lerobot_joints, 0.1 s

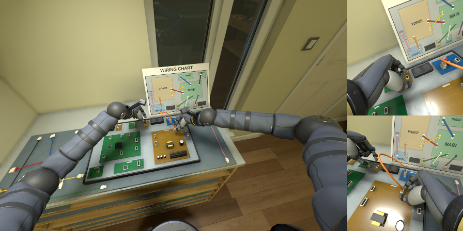R joints 71 43 -95 98 50 -34 83, 571 -72 75, -8 53 -84, 100 4 -8, 4, tips 14 33 124, 15 61 125, 7 44 66, -10 42 59, -21 41 53. L joints 46 28 -49 89 35 -63 57, 639 93 93, 3 -37 -93, -100 -8 0, 15, tips 15 -26 125, 15 -69 125, 6 -43 74, -10 -40 66, -22 -39 60. Torso joints 792. Base. Camera 131 -9 625, 70 -8 -71, -11 -99 0
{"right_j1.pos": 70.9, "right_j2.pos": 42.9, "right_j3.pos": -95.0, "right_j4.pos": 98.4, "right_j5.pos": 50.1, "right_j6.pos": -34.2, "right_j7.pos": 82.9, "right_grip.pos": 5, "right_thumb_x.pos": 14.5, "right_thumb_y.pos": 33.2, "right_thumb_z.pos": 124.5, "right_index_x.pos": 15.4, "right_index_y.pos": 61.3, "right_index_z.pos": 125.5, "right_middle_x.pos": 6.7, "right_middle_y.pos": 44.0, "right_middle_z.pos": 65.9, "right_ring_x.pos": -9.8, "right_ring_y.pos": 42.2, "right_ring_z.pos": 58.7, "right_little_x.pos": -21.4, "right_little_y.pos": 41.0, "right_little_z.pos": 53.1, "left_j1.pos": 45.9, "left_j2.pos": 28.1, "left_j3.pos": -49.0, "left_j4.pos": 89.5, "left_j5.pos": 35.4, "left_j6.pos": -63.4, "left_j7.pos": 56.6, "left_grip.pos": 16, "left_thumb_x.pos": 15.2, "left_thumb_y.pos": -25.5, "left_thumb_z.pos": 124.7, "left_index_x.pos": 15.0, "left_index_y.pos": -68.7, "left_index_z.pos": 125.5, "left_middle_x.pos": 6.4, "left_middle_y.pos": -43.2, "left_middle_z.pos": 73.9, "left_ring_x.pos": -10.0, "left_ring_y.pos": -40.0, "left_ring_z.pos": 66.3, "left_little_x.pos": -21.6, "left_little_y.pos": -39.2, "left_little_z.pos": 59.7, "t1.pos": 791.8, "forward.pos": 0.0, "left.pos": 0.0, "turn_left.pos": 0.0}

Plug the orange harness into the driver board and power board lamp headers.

{"right_j1.pos": 70.5, "right_j2.pos": 42.2, "right_j3.pos": -94.6, "right_j4.pos": 98.4, "right_j5.pos": 47.8, "right_j6.pos": -36.0, "right_j7.pos": 84.8, "right_grip.pos": 0, "right_thumb_x.pos": 15.4, "right_thumb_y.pos": 39.1, "right_thumb_z.pos": 122.5, "right_index_x.pos": 16.3, "right_index_y.pos": 55.4, "right_index_z.pos": 123.6, "right_middle_x.pos": 6.7, "right_middle_y.pos": 44.1, "right_middle_z.pos": 65.9, "right_ring_x.pos": -9.8, "right_ring_y.pos": 42.2, "right_ring_z.pos": 59.4, "right_little_x.pos": -21.4, "right_little_y.pos": 41.0, "right_little_z.pos": 53.9, "left_j1.pos": 45.9, "left_j2.pos": 28.0, "left_j3.pos": -49.0, "left_j4.pos": 89.4, "left_j5.pos": 35.3, "left_j6.pos": -63.4, "left_j7.pos": 56.6, "left_grip.pos": 16, "left_thumb_x.pos": 15.0, "left_thumb_y.pos": -25.7, "left_thumb_z.pos": 124.7, "left_index_x.pos": 14.8, "left_index_y.pos": -68.4, "left_index_z.pos": 125.4, "left_middle_x.pos": 6.3, "left_middle_y.pos": -43.2, "left_middle_z.pos": 74.0, "left_ring_x.pos": -10.0, "left_ring_y.pos": -40.7, "left_ring_z.pos": 65.6, "left_little_x.pos": -21.4, "left_little_y.pos": -39.3, "left_little_z.pos": 59.7, "t1.pos": 791.9, "forward.pos": 0.0, "left.pos": 0.0, "turn_left.pos": 0.0}
